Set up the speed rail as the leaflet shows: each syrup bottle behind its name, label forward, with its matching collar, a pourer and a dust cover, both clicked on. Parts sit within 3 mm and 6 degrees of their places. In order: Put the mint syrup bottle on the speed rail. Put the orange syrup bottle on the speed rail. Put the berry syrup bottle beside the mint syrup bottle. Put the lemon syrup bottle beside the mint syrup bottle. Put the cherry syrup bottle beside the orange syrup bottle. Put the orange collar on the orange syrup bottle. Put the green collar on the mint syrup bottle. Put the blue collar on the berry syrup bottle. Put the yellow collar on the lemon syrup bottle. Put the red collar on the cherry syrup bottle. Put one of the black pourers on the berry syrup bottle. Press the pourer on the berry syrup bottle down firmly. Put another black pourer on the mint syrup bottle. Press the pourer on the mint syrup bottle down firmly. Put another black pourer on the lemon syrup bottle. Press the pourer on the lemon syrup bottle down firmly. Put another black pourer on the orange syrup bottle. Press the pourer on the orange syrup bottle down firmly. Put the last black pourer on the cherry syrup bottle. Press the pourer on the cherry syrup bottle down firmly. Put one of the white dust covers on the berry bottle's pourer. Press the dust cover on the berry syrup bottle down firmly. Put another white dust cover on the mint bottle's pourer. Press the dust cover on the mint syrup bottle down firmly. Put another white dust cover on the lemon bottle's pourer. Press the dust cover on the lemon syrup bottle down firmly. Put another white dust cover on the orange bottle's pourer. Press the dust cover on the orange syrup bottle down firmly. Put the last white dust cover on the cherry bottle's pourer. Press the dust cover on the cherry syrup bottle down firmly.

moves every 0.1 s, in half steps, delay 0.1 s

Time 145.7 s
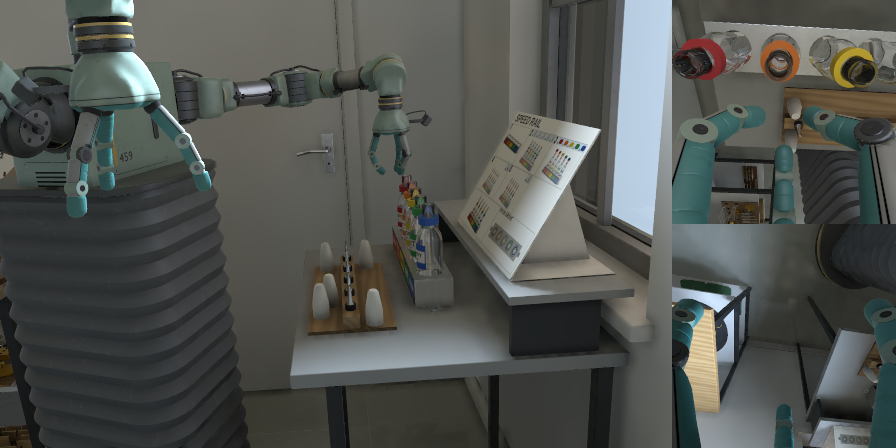C515 R442528411500600500535500594142t500418647i571541647m429541647e374449405 L535565602500600501556500417037t500527647i523487647m477487647e477512641

L426556360498480499500t500498499i498501499m502501499
L426562362500480500500t500501501i502499501m498499501
L428566362499480502500
L430568363497480501500
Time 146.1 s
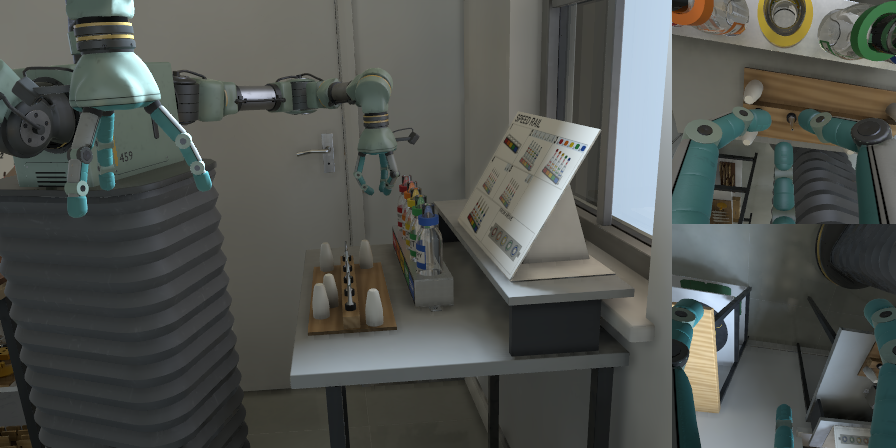C515 R442528411500600500535500594142t500418647i571541647m429541647e374449405 L524574580500600501564500424032t500524646i520488646m479488646e483518635

L431570365497480501500
L430572367498480499500
L433572372500480500500
L437570380500480500500
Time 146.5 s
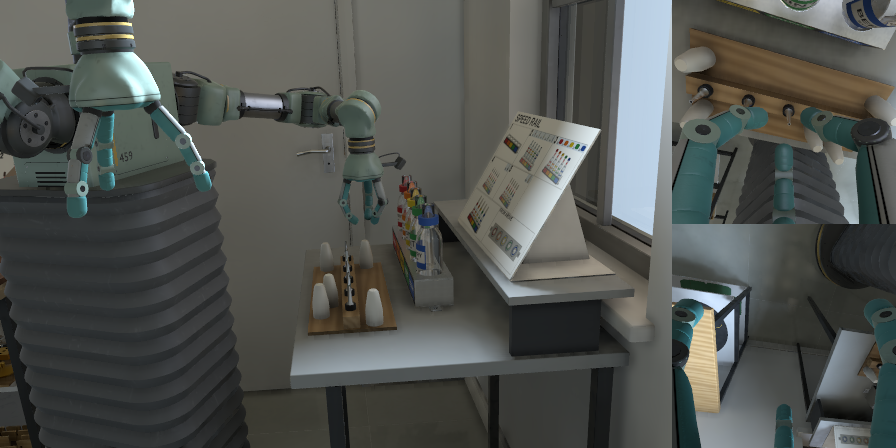C515 R442528411500600500535500594142t500418647i571541647m429541647e374449405 L514585559500600500572500431034t500525647i522488647m478487646e490527623

L444564395500484500500
L454558415498486499500
L468552443
L481544468
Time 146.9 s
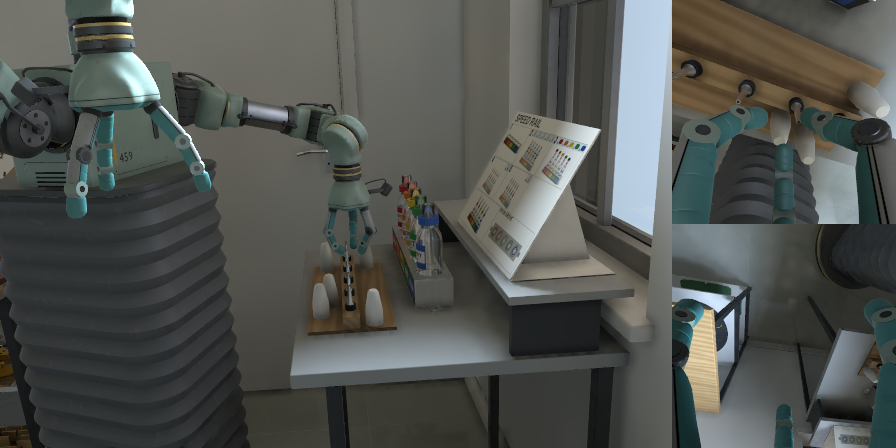C515 R442528410500600500535500594142t500418647i571541647m429541647e374449405 L506595542500600500578500438034t500525647i522488647m478487646e494536611

L490530486
hold
hold
hold
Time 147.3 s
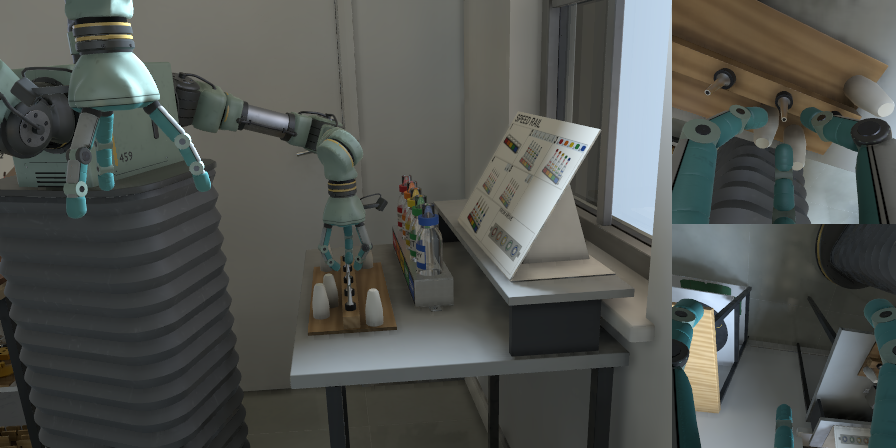C515 R442528411500600500535500594142t500418647i571541647m429541647e374449405 L504600539500600500579500439034t500525647i522488647m478487646e494539609

L499498502
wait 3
L499498504
hold
L499498504
hold
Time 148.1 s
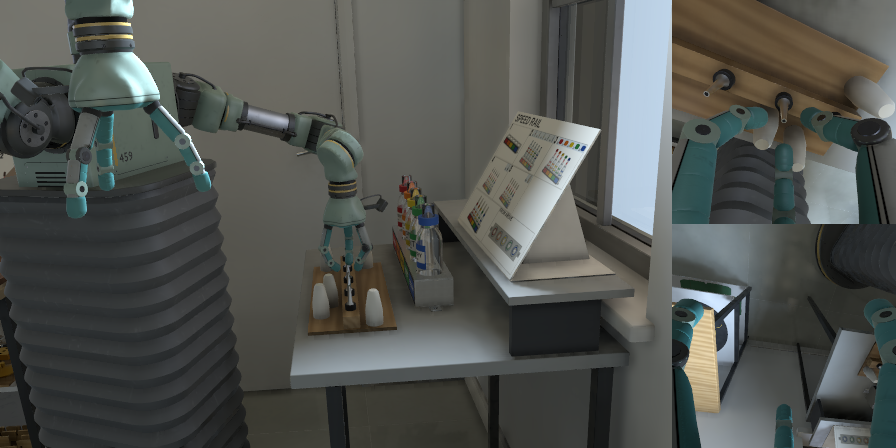C515 R442528411500600500535500594142t500418647i571541647m429541647e374449405 L504601539500600500579500438034t500525647i522488647m478487646e493539609

hold
L497516501
L496534501
L496562501
L498574499
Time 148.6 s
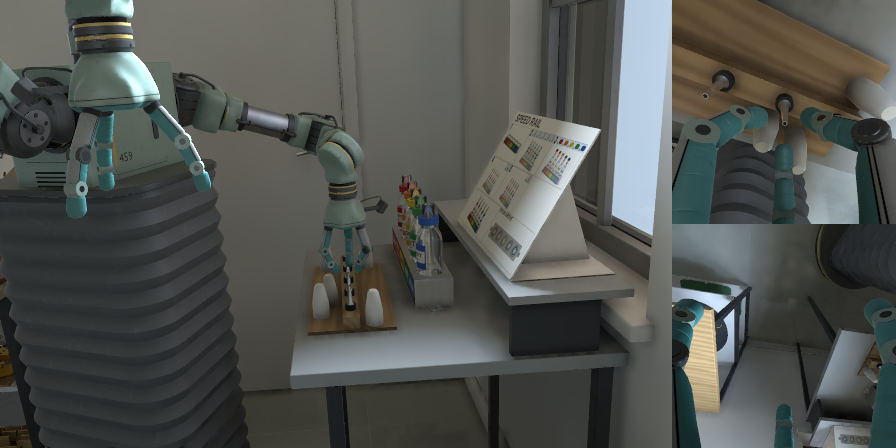C515 R442528411500600500535500594142t500418647i571541647m429541647e374449405 L504604539500600500579500439034t500525647i522488647m478487646e493542609

L497574501
L497560501
L497538501
hold
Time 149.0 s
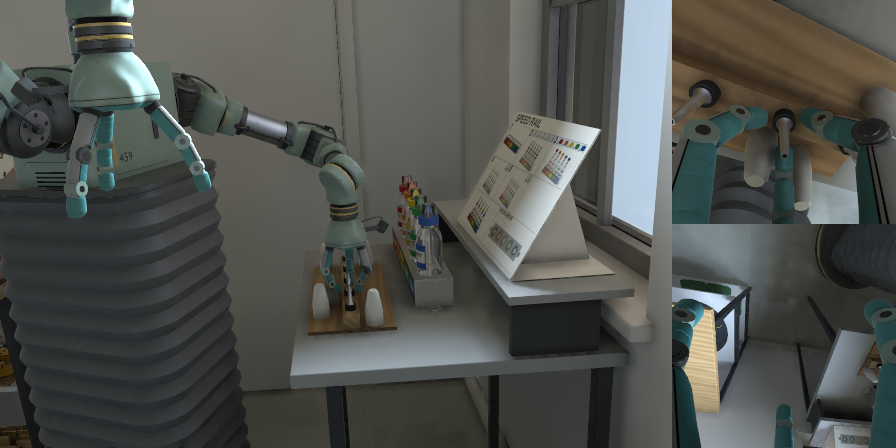C515 R442528411500600500535500594142t500418647i571541647m429541647e374449405 L504615539500600500579500439034t500525647i522488647m478487646e490547608

hold
hold
hold
Li501500501
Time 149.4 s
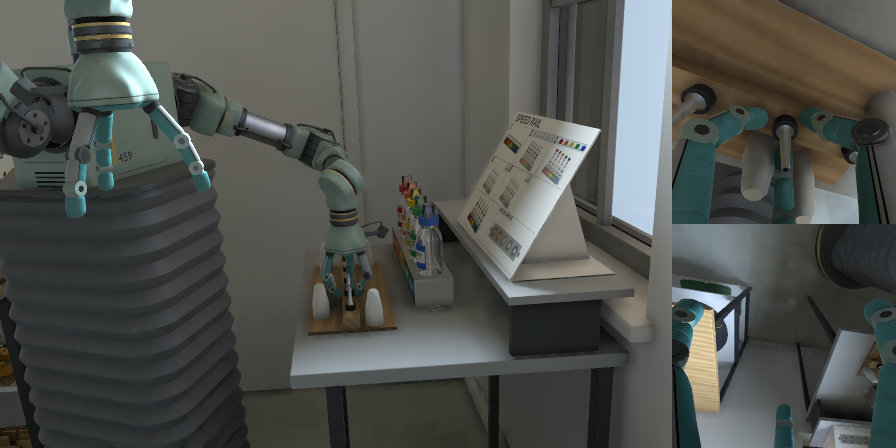C515 R442528411500600500535500594142t500418647i571541647m429541647e374449405 L504616539500600500579500439034t500525647i522487646m478487646e490547608

hold
L497498501
Lt500495500i497502501m504502500
hold
Lt500497500i496502500m504503500
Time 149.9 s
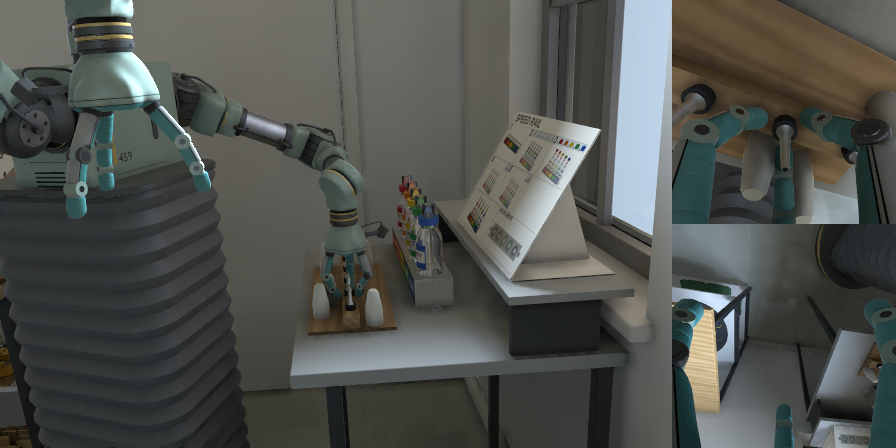C515 R442528411500600500535500594142t500418647i571541647m429541647e374449405 L504616539500600500579500439032t500524647i521487647m480488647e491547608

Lt500500499i496503500m504503500
Li496503500m500501500
Li496503500
Li496503500m500500499
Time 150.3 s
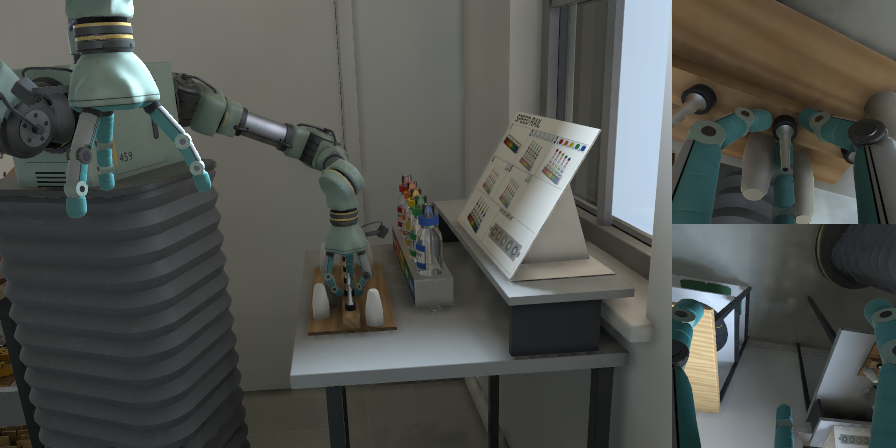C515 R442528411500600500535500594142t500418647i571541647m429541647e374449405 L504616539500600500579500439027t500523647i517490647m482489647e490547608

Li496502500
Li496502500
Li499500500
Lt500496499i495503497m506503498
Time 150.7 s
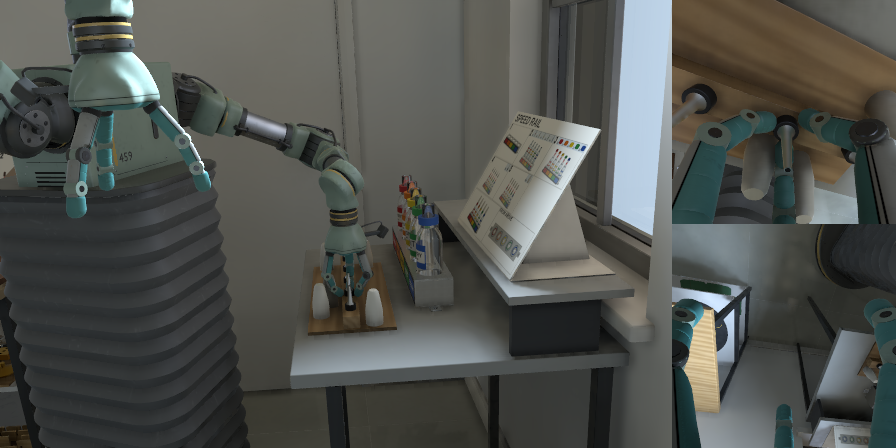C515 R442528411500600500535500594142t500418647i571541647m429541647e374449405 L504616539500600500579500439024t500523646i514492647m482490646e490547608

Lt500492497i490506494m511506495
L498498499t500490496i487508493m513507494
hold
L498488499i488506494m510506495
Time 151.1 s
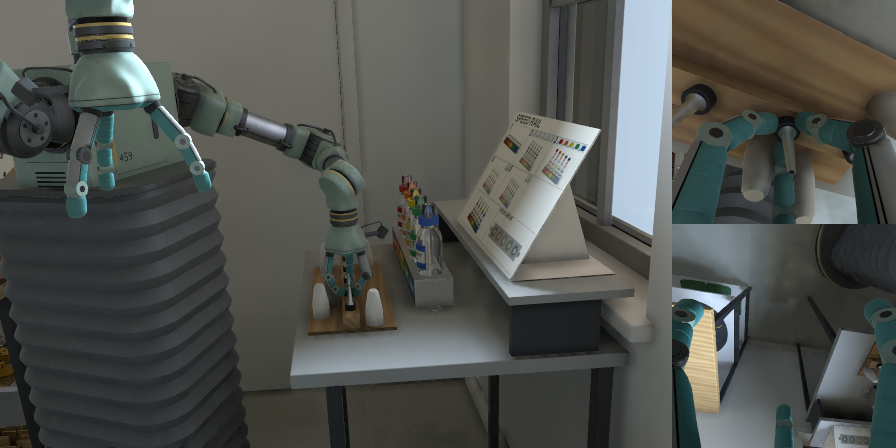C515 R442528411500600500535500594142t500418647i571541647m429541647e374449405 L504616539500600500579500439018t500519645i512493645m486491645e490547608

L498474499
L500450500
L502422501
L512396502500502500500t500495498i490505495m508504496
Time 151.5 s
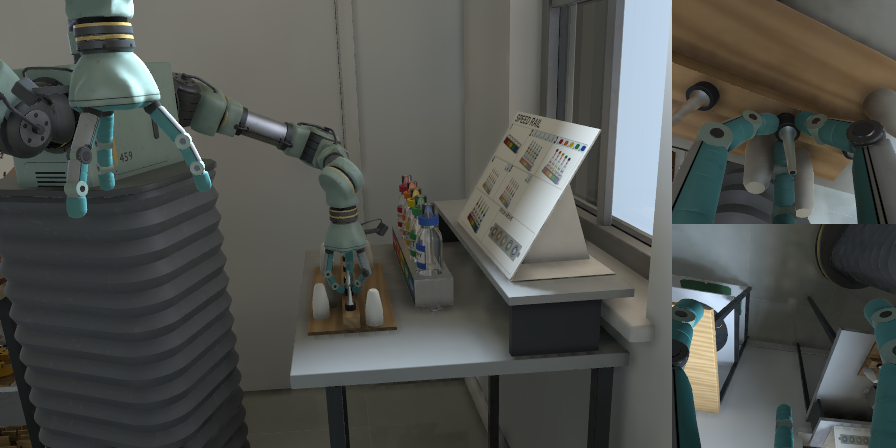C515 R442528411500600500535500594142t500418647i571541647m429541647e374449405 L504612539500600500579500438017t500519645i512493645m485492645e492544609

L527374507500504500500t500496498i493504496m506503497
L549366510500506500500
L571366515500510500500
L589374517500512500500
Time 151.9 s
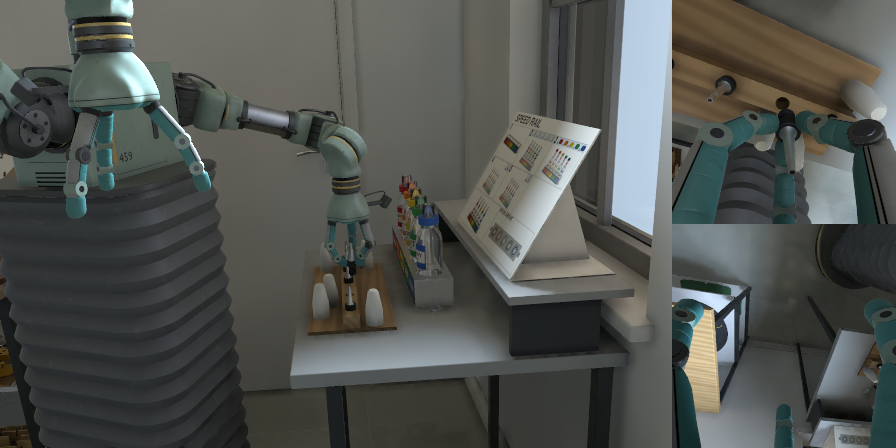C515 R442528411500600500535500594142t500418647i571541647m429541647e374449405 L509594540500600500578499437018t500520645i512493645m485492645e496532610

L601382519500514500500
L609388519500516500500
L613392521500516500500
L613398521500516500500
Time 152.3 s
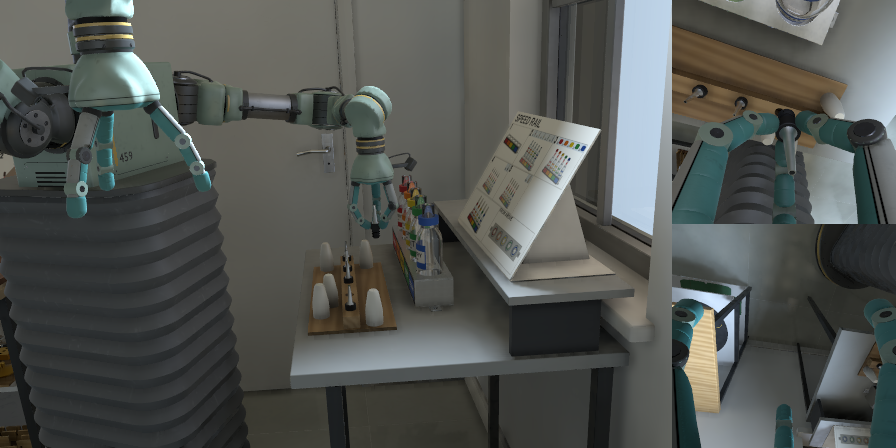C515 R442528411500600500535500594142t500418647i571541647m429541647e374449405 L525575543500600500572500431018t500520645i512493645m485492645e499519608

L611406520500516500500
L601418519500514500500
L587434516501512498500
L567458514501508498500
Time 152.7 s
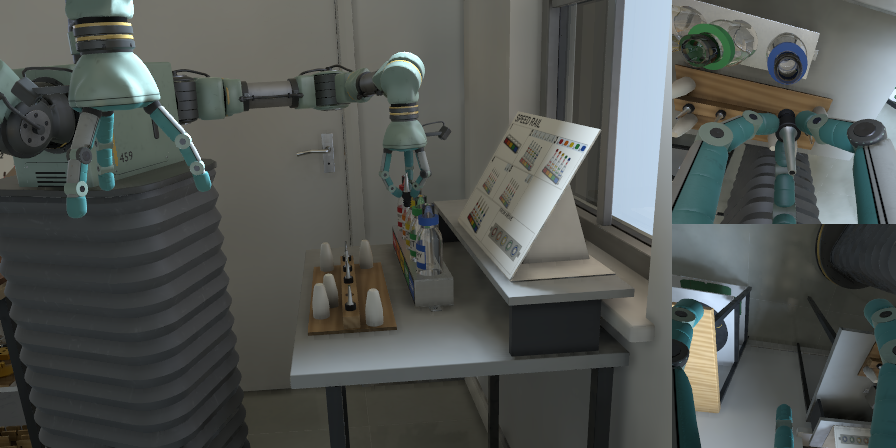C515 R442528411500600500535500594142t500418647i571541647m429541647e374449405 L542561546499600499567500425018t500520645i512493645m485492645e501508602

L545486511
L525504506
hold
hold
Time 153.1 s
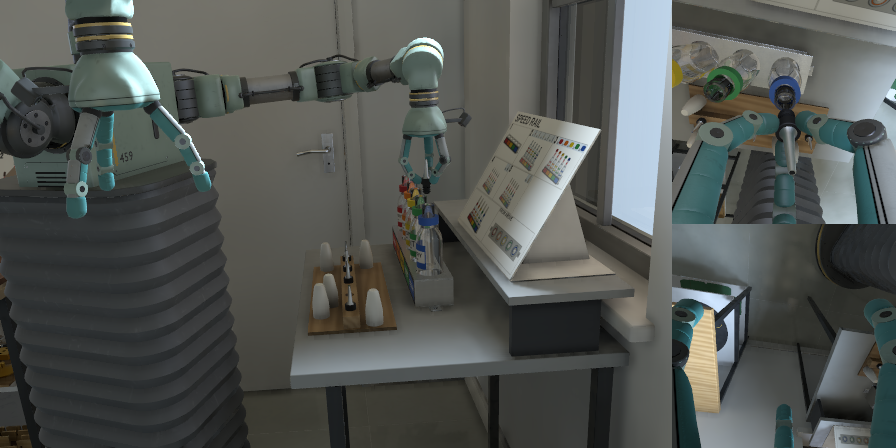C515 R442528411500600500535500594142t500418647i571541647m429541647e374449405 L550559547500600500565500424018t500520645i512493645m485492645e502506599

hold
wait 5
L496498501
hold
hold
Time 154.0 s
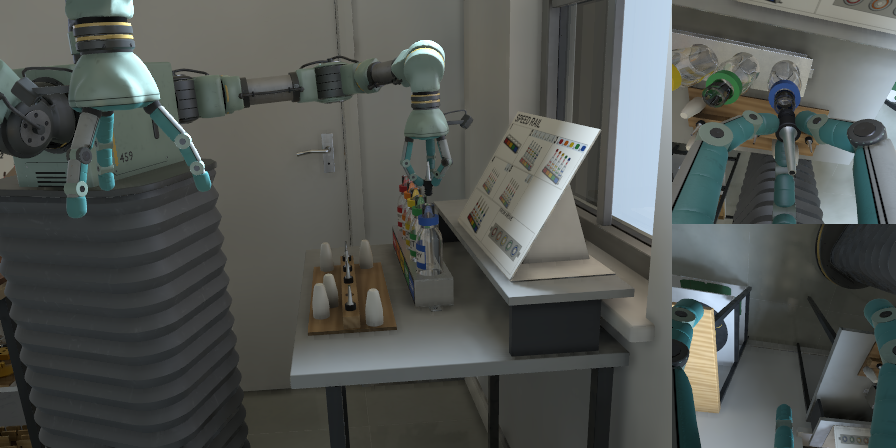C515 R442528411500600500535500594142t500418647i571541647m429541647e374449405 L550559547500600500565500424018t500520645i512493645m485492645e502507599

hold
L499510504
L500524506
L500536506t500496499i493503497m507502497
L501538504
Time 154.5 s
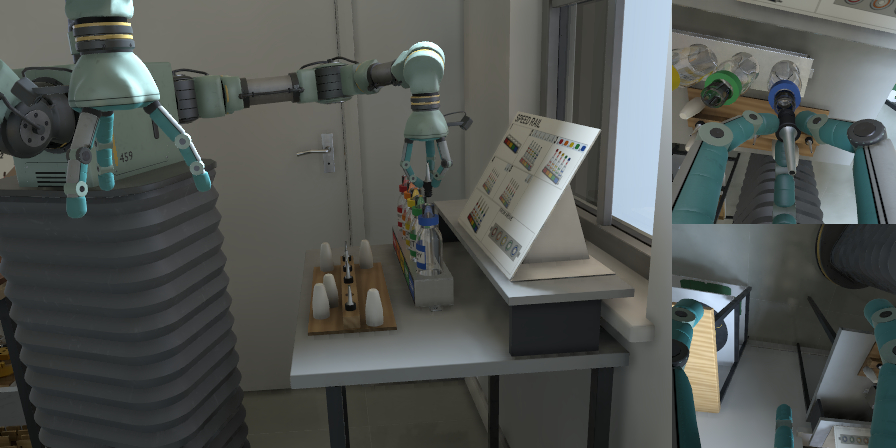C515 R442528411500600500535500594142t500418647i571541647m429541647e374449405 L550562547500600500565500424018t500520645i512493645m485492645e502508599

L499540504
L497540501
L497530501t500496498i492503496
hold
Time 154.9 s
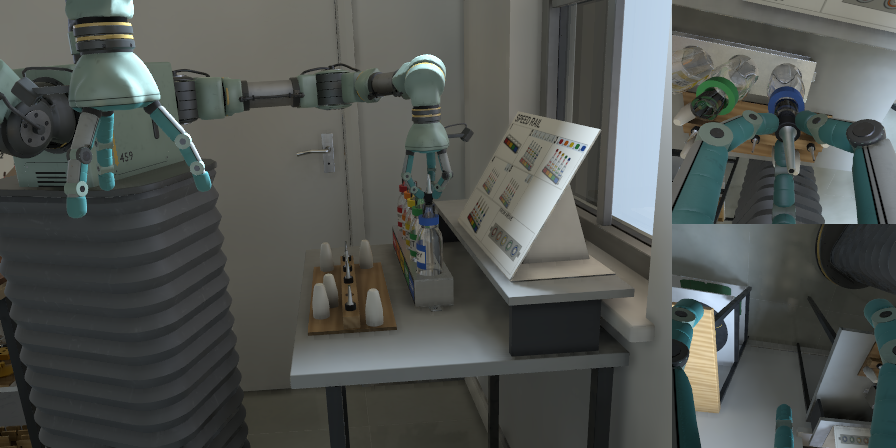C515 R442528411500600500535500594142t500418647i571541647m429541647e374449405 L550568547500600500565500424018t500520646i512493646m485491645e502512600

Lm507503497
Li492504496
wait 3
Lt500497499i494503497m505502498
Lt500499500i498501499m502501499
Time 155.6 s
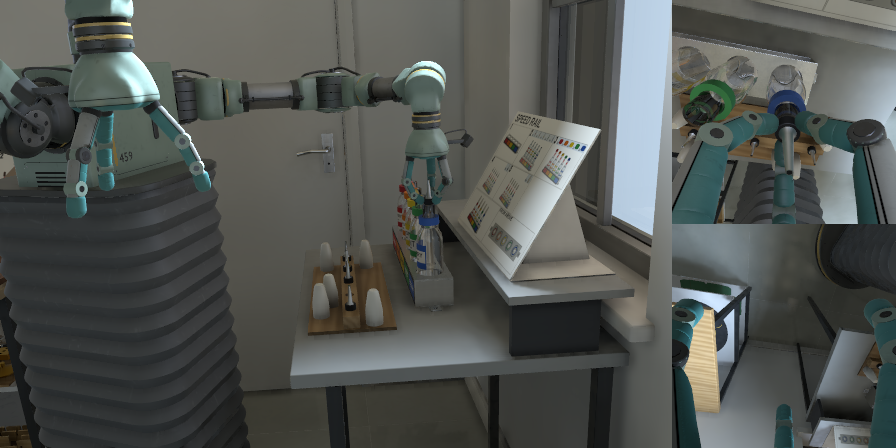C515 R442528411500600500535500594142t500418647i571541647m429541647e374449405 L550569547500600500565500424020t500520645i513493646m484491645e502513600

Lt500501500i501500500m499500500
Lt500502500i502499500m498499500
Lt500504500i503498500m497498500
Lt500504500i504498500m497498500
L497498501t500513501i514492501m489493501
Lt500510501i514492501m489493501
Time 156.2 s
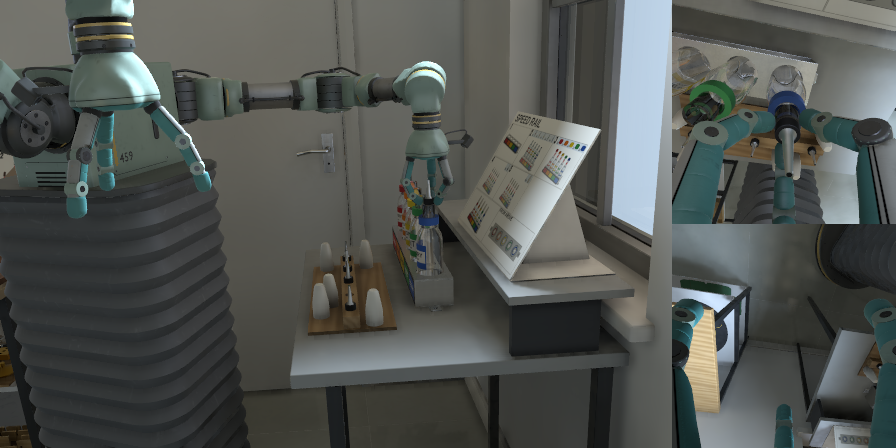C515 R442528411500600500535500594142t500418647i571541647m429541647e374449405 L550570547500600500565500424032t500527646i519489646m479488646e502513599

Lt500507501m491495501
Lt500503500i506497500
Li503498500
Lt500501500
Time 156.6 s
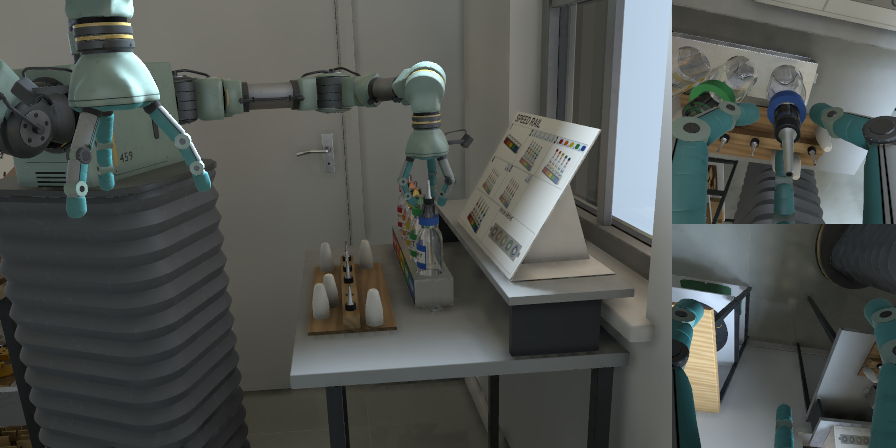C515 R442528411500600500535500594142t500418647i571541647m429541647e374449405 L550570547500600500565500424053t500535646i530483647m471483647e502513600

L497500501m499499500
L497512501
L497528501
L497550501
L497562501
